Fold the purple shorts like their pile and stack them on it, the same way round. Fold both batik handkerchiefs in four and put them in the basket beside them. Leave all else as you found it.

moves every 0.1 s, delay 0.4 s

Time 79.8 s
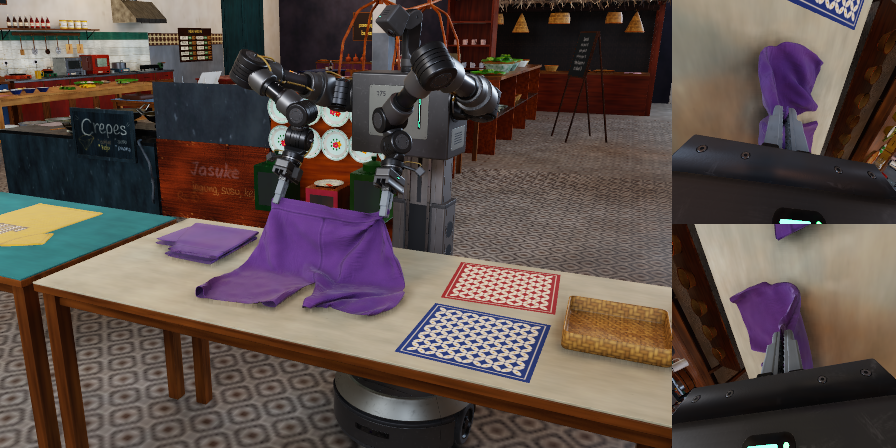C516 R455624713469587462531547583003e431525754 L535624677483588455452453426006e563519669

R511524522505500498500 L511524522504500498500
R511523523504500498500 L511524523504500498500e483524510
R510523524504501498500 L511523523504500497500e484522510
R510524523504501498500 L511523523503500497500
R510524522 L511523522503501498500
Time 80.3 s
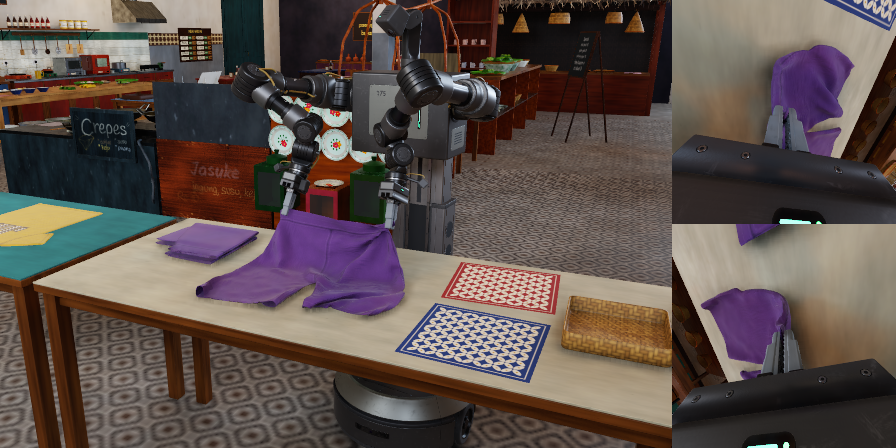C516 R461637725472591469533539586003e433535748 L540637688486591462450460423006e554531672

R511524522502500499500e509524488 L511524522
R511523522502500499500 L511524522502501499500
R511523522 L511524522
R510523523502501499500 L510523522501501499500
R510523522 L510523523501501499500
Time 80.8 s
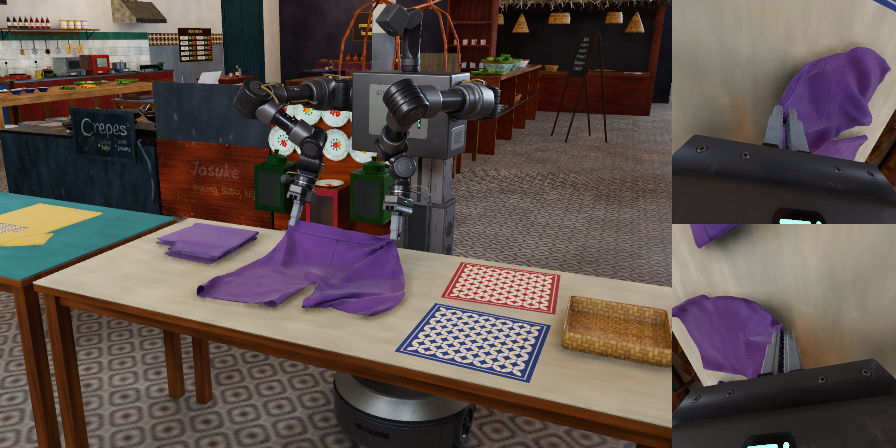C516 R466649737474593474535534587003e436547744 L546649700489594467448466422006e546544678

R510523523502500500500 L511523524502501499500
R511522523502500500500 L511522523502502499500
R509517518 L509517518
R507512513501500499500 L507512513501501499500
R503506507 L504506507e502512502
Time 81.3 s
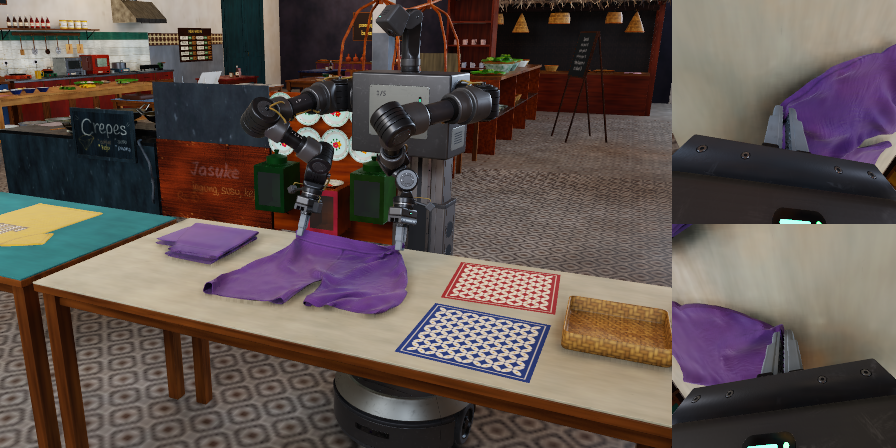C516 R471661748475594477536531588003e442563739 L551661712490595469446469422006e539561687

hold
hold
hold
hold
R500500501500500500526 L500500500500501500524
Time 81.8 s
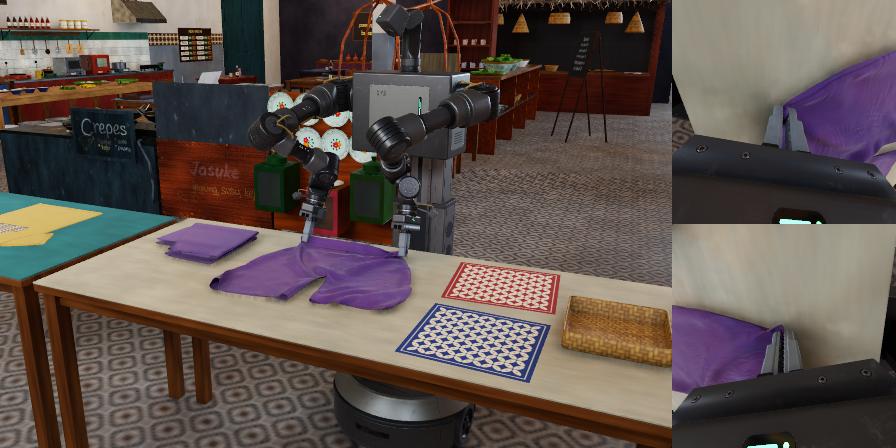C516 R474667754476595478536530589003e445571739 L553667718490595471445470422006e538569692

hold
hold
hold
hold
hold
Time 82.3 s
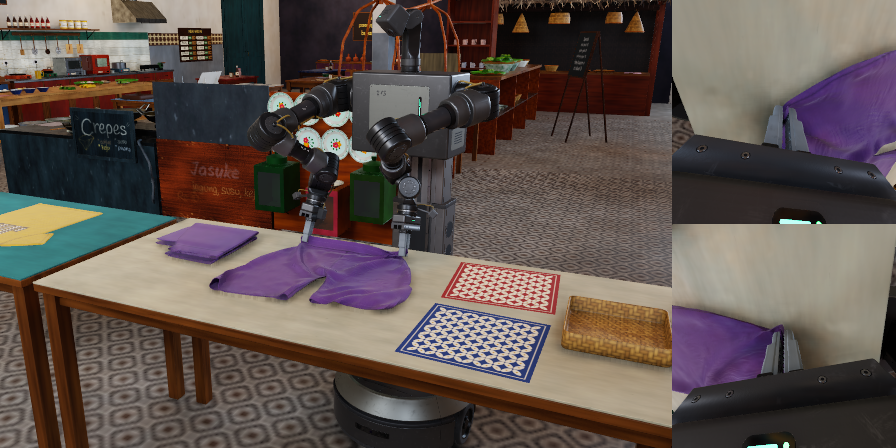C516 R474667754476595478536529589012e445571739 L553667717490595471444470423007e538569692

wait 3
R503499505504501499503 L503500505503500497500
R506498511508501497505 L506498511507500495505
R508491516512500493500 L508492516511501492500
R509484517513498490505 L509483517513503491510
R509477508511492490500e469475526 L506475509510509492500
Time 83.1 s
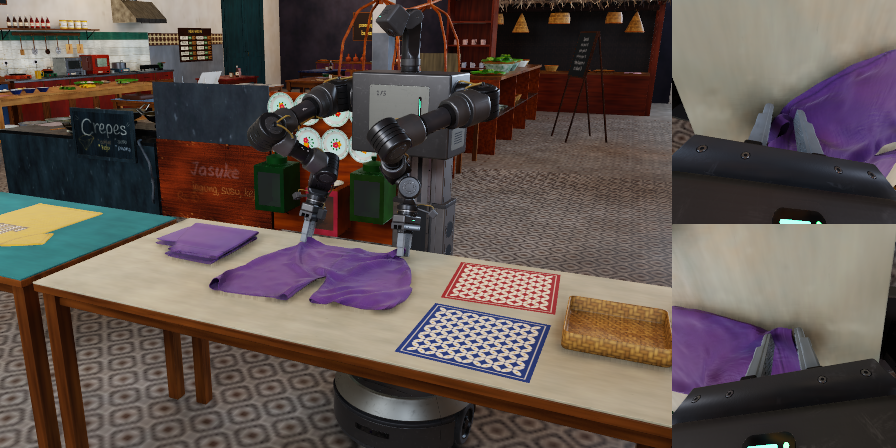C516 R474667755476595480536528589032e445570739 L554667718491596472443472422030e538569690

R507474495507486492505e475477523 L502471496505514496504
R507473483504483494500e482476515 L500470483502517498500
R508476477503483495505 L500471475502517499505
R511479475503483495500 L500474469501518499500
R514482476503483495500 L499479466501518499500
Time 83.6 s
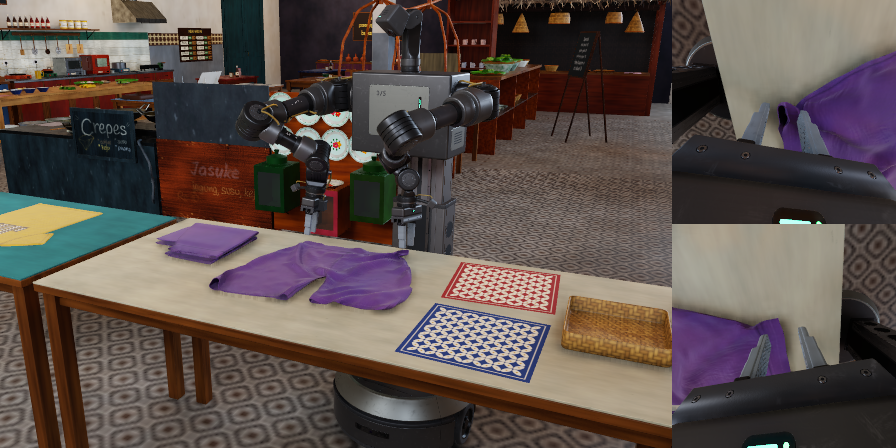C516 R478658759490599497529506596044e432560749 L557658723501599488432492427044e545559679

R518486480502482496500 L498484463500518498500
R521490484501483497504 L498489462499517498504
R522492485501484498500 L498492460498516498500
R523493485500485498500 L497494459498515498500e538486481
R525495486500485498500 L497495457498515498500e535487485
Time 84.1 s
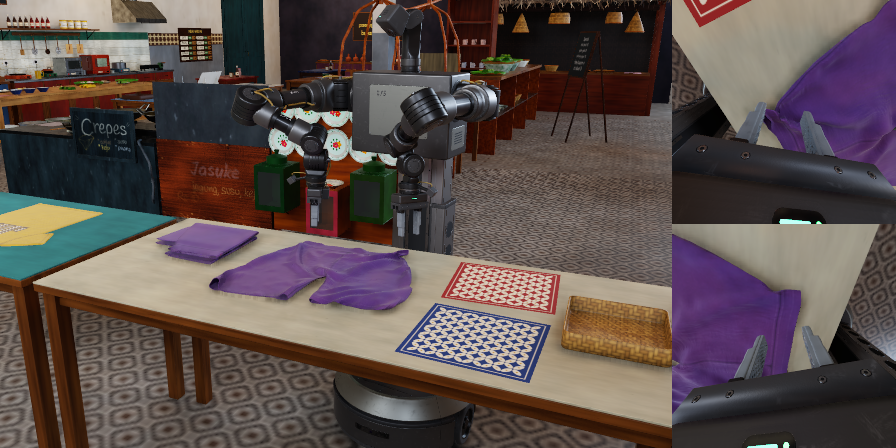C516 R484648748499600500498500600049e431550749 L556645707500599490413495451049e563544663

R525496486500486499503 L497495458498514499504
R525496486501486499500 L495495458498514499500
R526497487501486499500 L495497459498514499500
R526497486500487498500e524496482 L494497459498514499500
R527498486500487498504 L493497459498513498503
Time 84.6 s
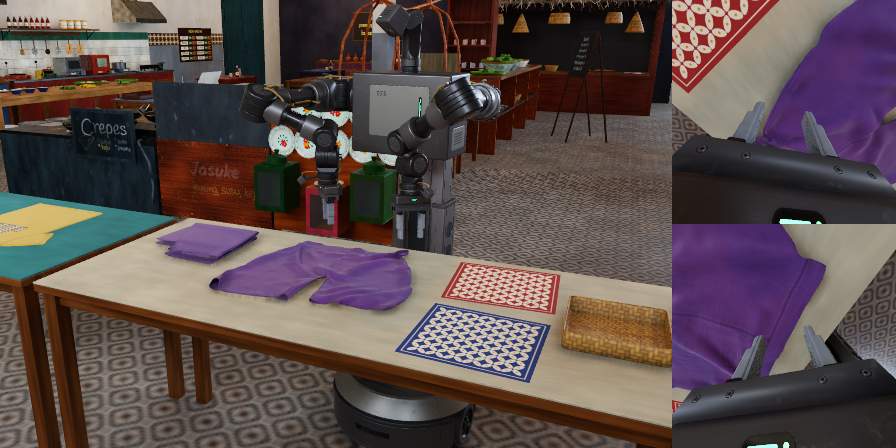C516 R496644740502600501471499596056e441548739 L555642686500599487403497476057e583537654

R528498486500486499500 L490498459498514498500
R529499487500485499500 L488499459498514499500
R529500487500485499500 L487500460497513500500e511504497
R530501487501484499500 L487502461497512500504e509509497
R532502487501483499500 L486504461497512501500e505509498
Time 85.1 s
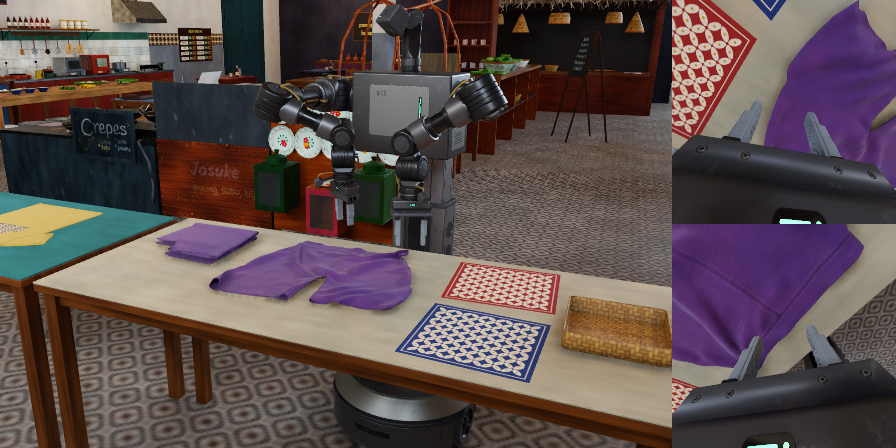C516 R510643733503600503449499586060e454546729 L552641664500599484400500501060e594535651

R533504487501483499503 L485506460497511501503
R533505488501484499500 L485508462497511501500
R533506488501484499504 L484509462497511501500
R533507489501484499500 L484509462497511501500
R533507489500485499500 L484510464497510501503
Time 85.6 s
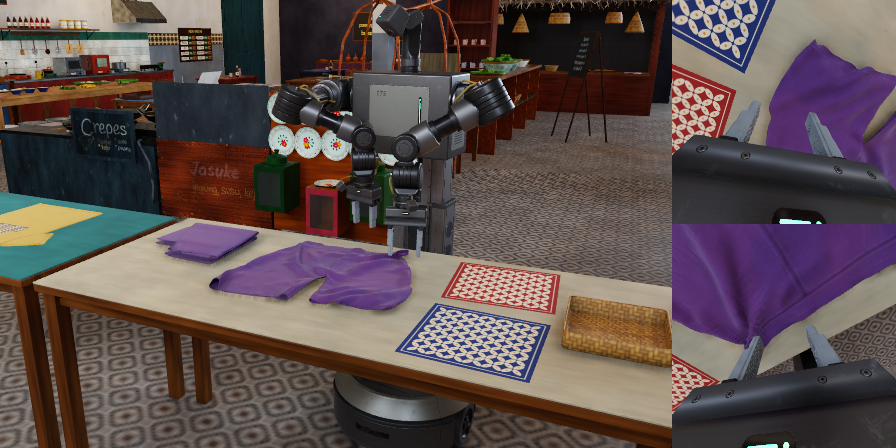C516 R526644727504600506426499567060e470548722 L545642644495598480402500522067e597539650

R527506491500488499500 L487509472497508501500e496517500
R519505494500492499500 L490507481498506501500e500517499
R509503497500496499500 L495504491e501511499
R503501499 Le500504500
L499499500
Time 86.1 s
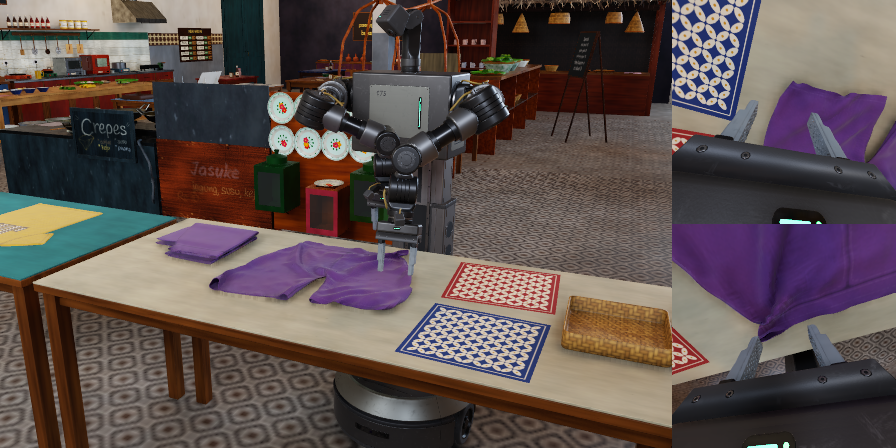C516 R543647721503600508411499545064e487551717 L537647625490597477408500539070e594545650

hold
hold
hold
hold
R499499501 L500499501
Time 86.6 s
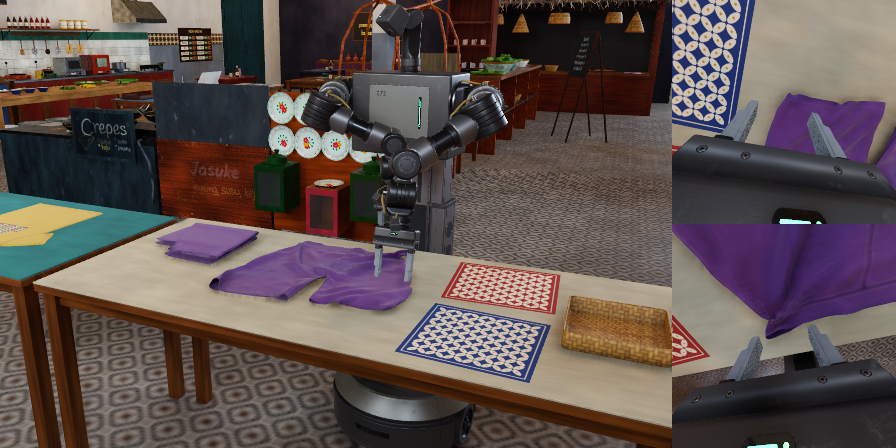C516 R545648720504600508409500542064e489552717 L536648623489597477409500542070e594548650

Re500498499 Le502501499
R500499500e500499499 Le503503499
Re500502500 Le503504500
Re499503500 Le503505500
Re498503501 L500499500e503506500
Re498504501 Le503506500
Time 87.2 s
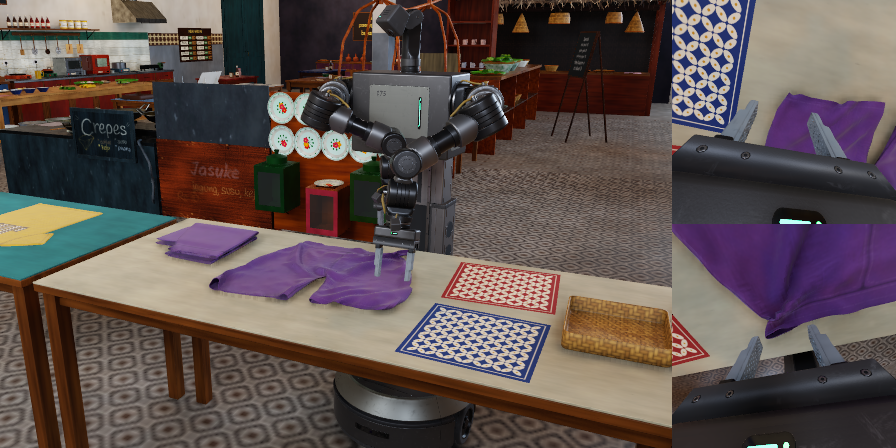C516 R545648720504600508409500542064e489551717 L536648623489597477409500542070e595548650

Re498505501 Le502506501
Re498505501 Le503506501
Re499505502 L500500500e503507501
Re499505502 L500500500e503507501
Re499505502 Le502506501
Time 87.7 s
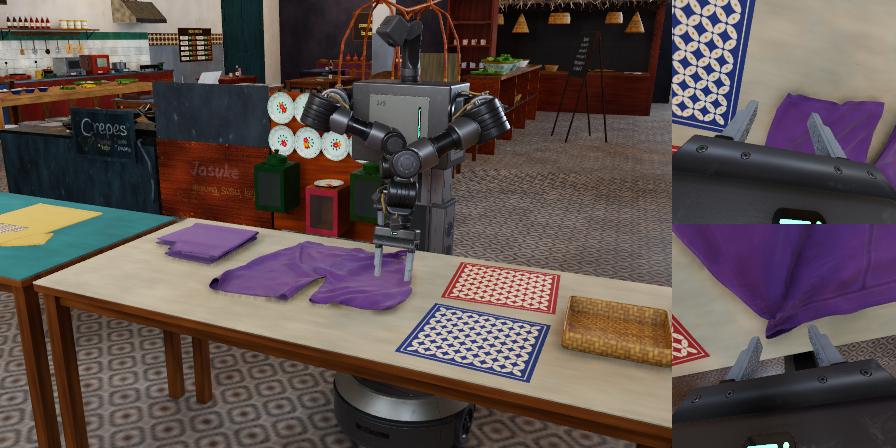C516 R545648720504600508409500542064e488553717 L536648623489597477409500542070e596551650

R500500501e499504502 Le502505501
Re500502502 L500501501
hold
L500500500
R500501500
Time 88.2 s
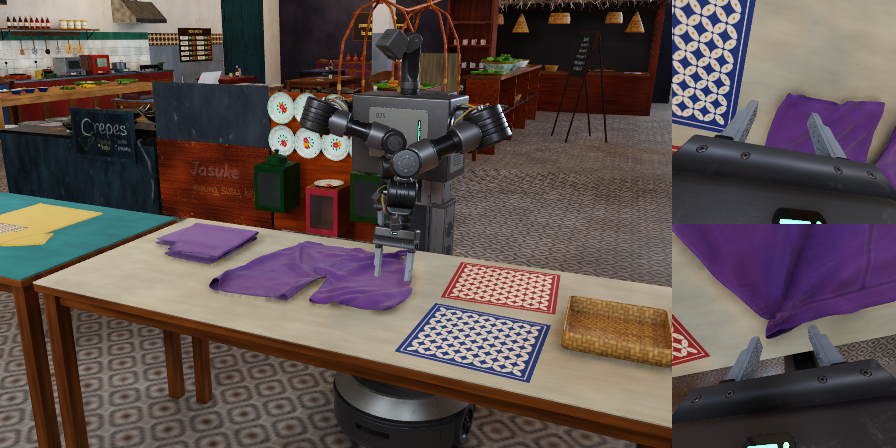C516 R545648720504600508409500542064e487556718 L536648623489597477409500542070e598555651

hold
hold
hold
R504503500500499500497 L498504500501500499495
R509507501500499500494 L496509501502500499487
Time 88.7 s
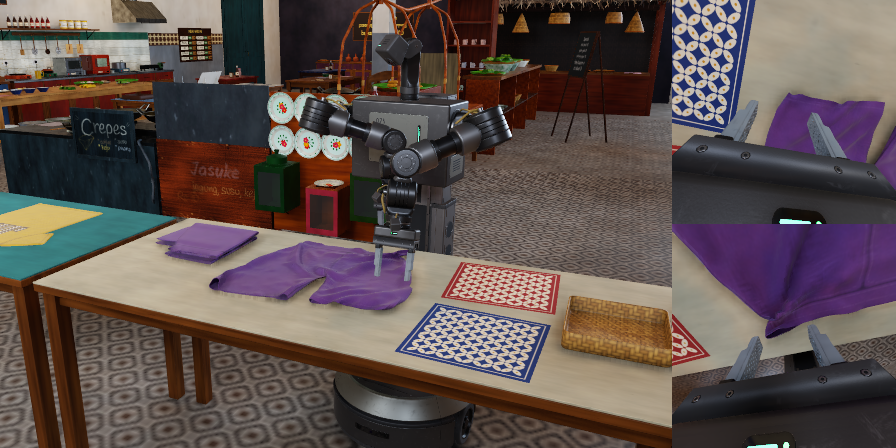C516 R545648720504600508409500542064e486556718 L536648623489597477409500542070e598555651

R513512501 L495515502504500498500
R514516501501500500489 L494519502505501498490
R514519501 L494521502505501498500
R511520501 L495522501505500498500
R508521502500500499500 L496522501504500498500
R504523502 L497522500
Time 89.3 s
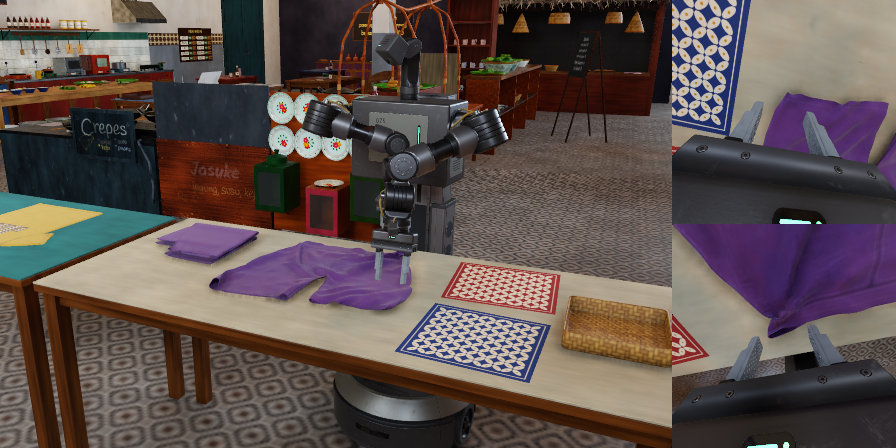C516 R549652721503600508409500541064e491560717 L534652623491598481409500542050e593559651

R502524501 L498521499
R501523501 L499521499500500500497
R501518501 L499516499
R500512501 L499511500
R500506500
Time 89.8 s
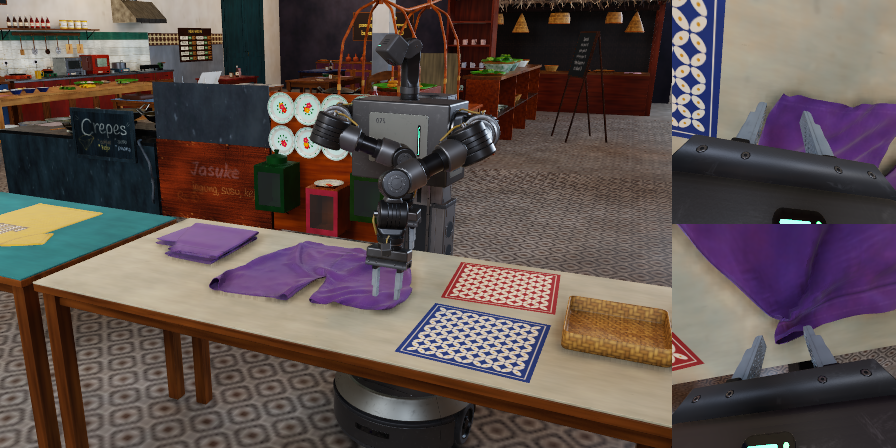C516 R553663721504599510409500541053e496569716 L532664624494599487409500542048e587568652

L500502501
hold
hold
hold
hold
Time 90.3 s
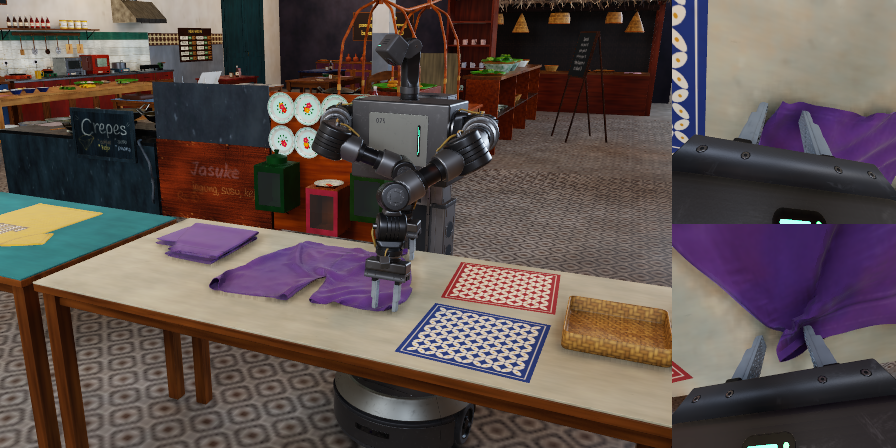C516 R554669721504599510409500541053e497573716 L532669623494599487409500542045e586571652

hold
R500501500500500500493 L500501500500500500495
hold
R499502500
hold
R500501500500500499493 L500501500500500499492
R500502500
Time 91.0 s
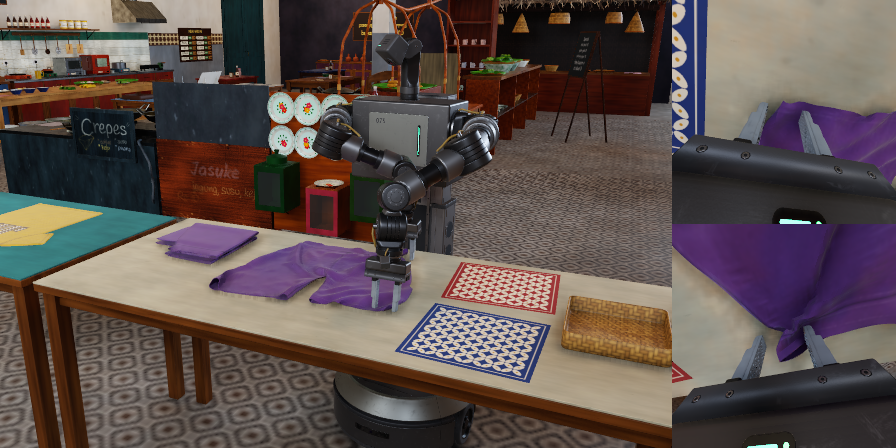C516 R554669722503599510409499541047e497573716 L532670623494599487409500542040e586571652

R500502500
hold
R500502500500500500490 L500501500500500500495
R500502500500500500490
R500502500500500499503
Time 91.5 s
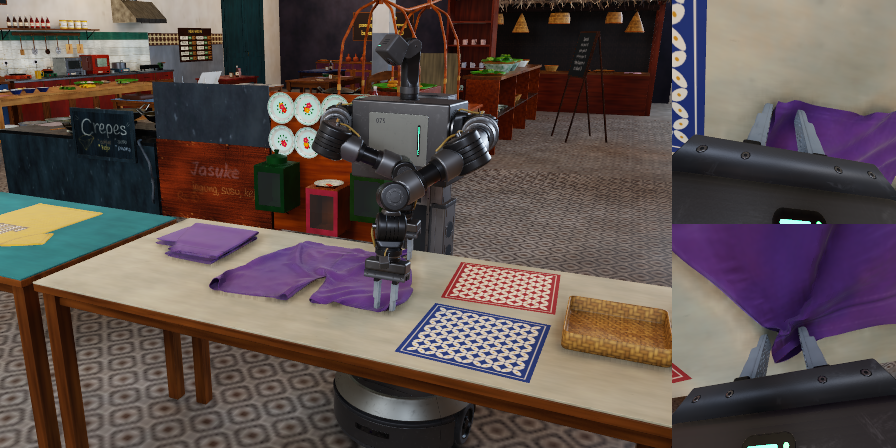C516 R553669722504599510409499541040e496573716 L532670623494599487409500542032e586571653

hold
hold
R500502500500500500490 L500501500500500500494
R499502501500500500490
R499502501500500499490 L500501500
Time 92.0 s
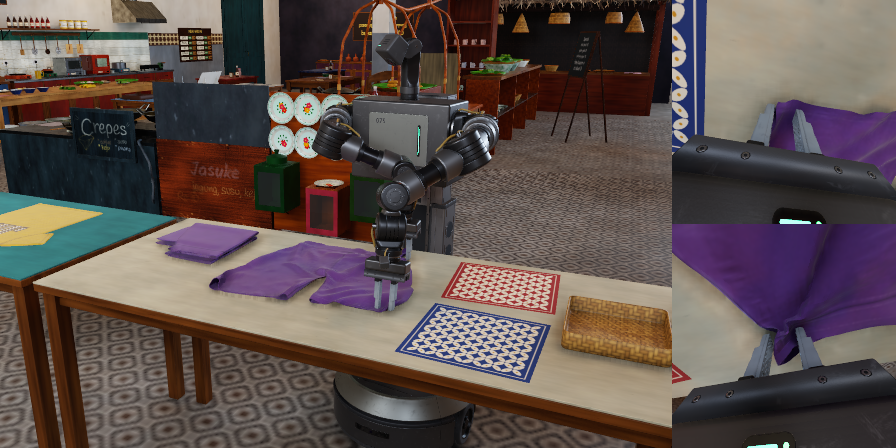C516 R553669722504599510409499541033e496573716 L532670623494599487409500542027e586571652

hold
R501502500500500499495 L500501500500500500494
hold
R500502500
hold
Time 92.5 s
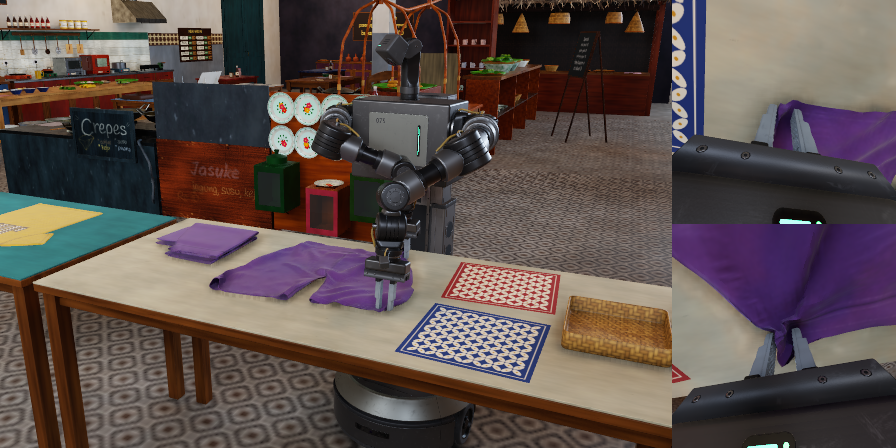C516 R553669722504599510409500541023e496573716 L532670623494599487409500542021e586571652

R500502500500500500492 L500502500500500500494
hold
L500501500
hold
R500502500500499499495 L500501500500500499497
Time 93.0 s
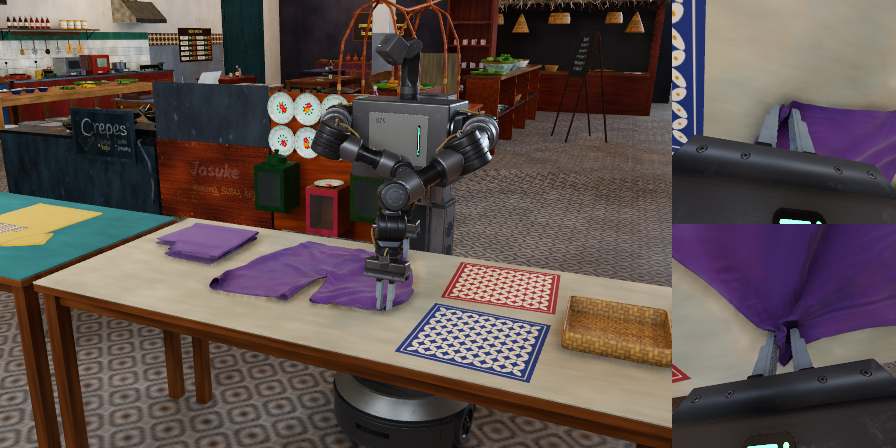C516 R553669722504599509409499541012e496573716 L531670624494599487409500542010e586571652

hold
L499502500500500500503
hold
L500501499500500500495
R500502501
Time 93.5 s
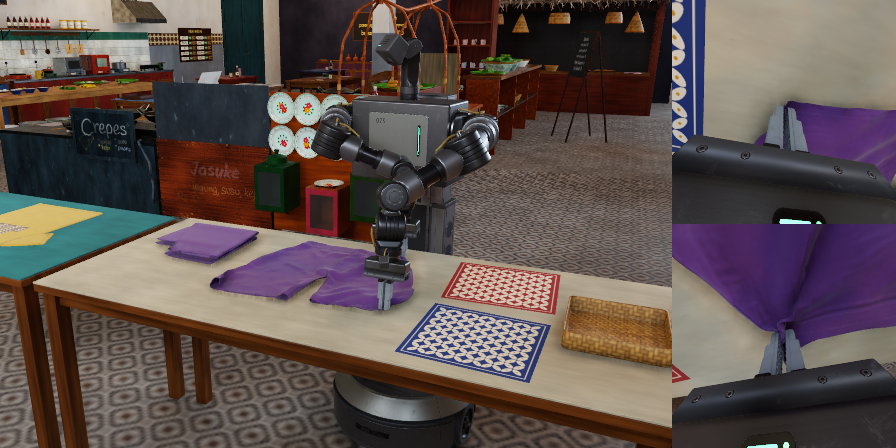C516 R553669722504599509409500541007e496573716 L531670624494599487409500542004e585571653

hold
hold
L500501500
hold
hold
hold
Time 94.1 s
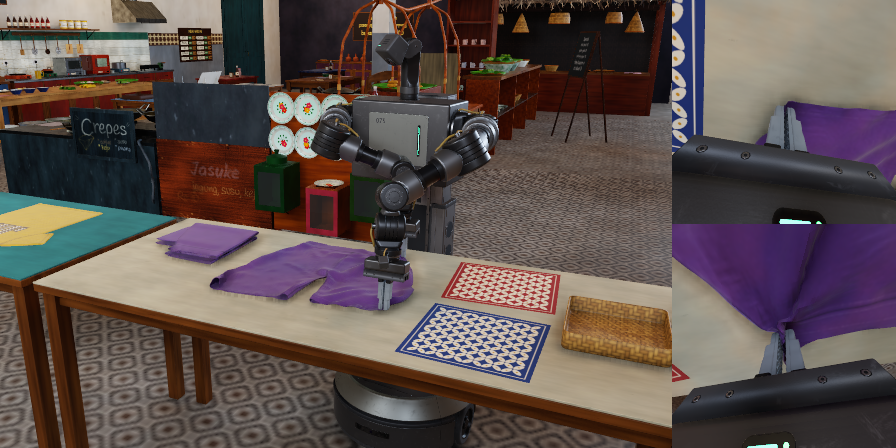C516 R553669722504600509409500541007e496573716 L531669624494599487409500542003e585571653

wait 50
R499497501 L498495500
R499492501 L497488500499500501500
R498486502 L495479501498500501500
R498482503499500500495 L494474502498500501500
R497480503 L491471503498500501500
R495481503499500501500 L490472503498499501500
R494481503 L489473503498500501500e497480503
R493482505 L489473503497500501500e495479504
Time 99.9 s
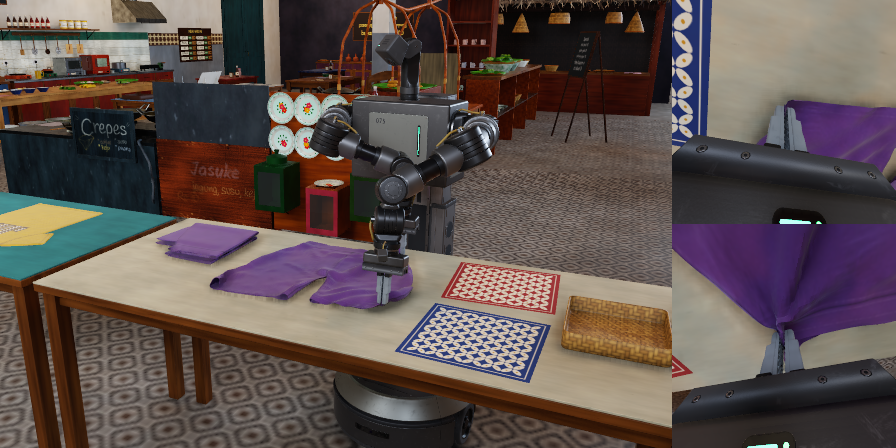C516 R552664722504600509409500541005e494569716 L530662624493599485409500542003e586566652

R493482505 L488474504497500501500
R492483506499500500500 L486475505497500501500
R490483506 L484475506498500501500
R488484506 L484476507498500501500
R487485506500500501500 L483477507497500501500
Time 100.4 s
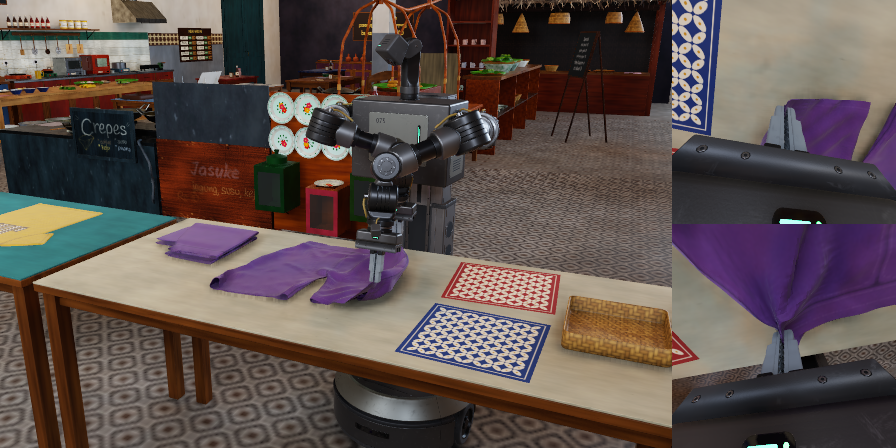C516 R549655724503600508409500541004e491562717 L524648626491598481409500542003e585557654

R487486507 L482479507497500501500
R487486508499500500500 L481479507497500501500
R486486508499500500500 L480479508498500502500
R485488508 L480481509497500502500
R484488508500500501500 L479482509
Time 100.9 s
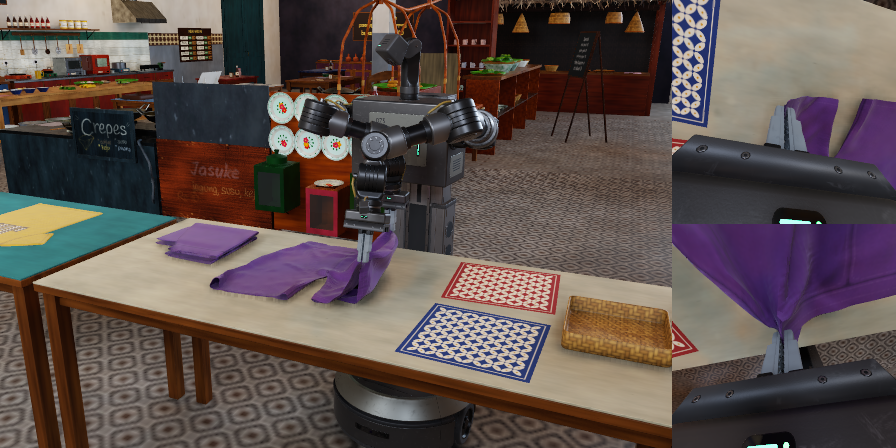C516 R543647727502600506409500541004e485555719 L516636629490597476409501542003e579550657

R484490509 L478484509497500501500
R484491509499500501500e488486507 L476485509497500502500
R483491509 L475486509496500502500
R483492509499500501500 L476488510496500501500
R483493509 L475489511497500501500
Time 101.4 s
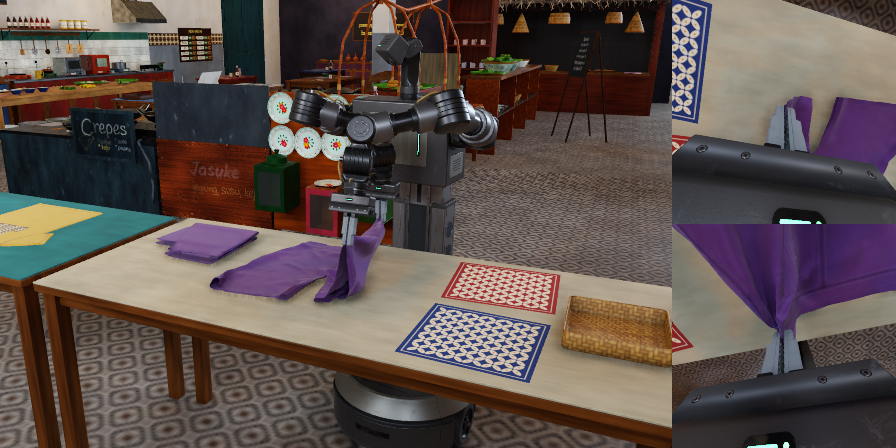C516 R535640731502600505409500541004e477549722 L505627633487595472409500542003e572545662

R483494509499500500500e488485510 L475490511497500502500
R483494508498500500500e490478512 L474491510497500502500
R483494508 L474491511497500502500
R483495509499500501500 L474492511497500501500
R483496509e488491509 L475494511497500501500
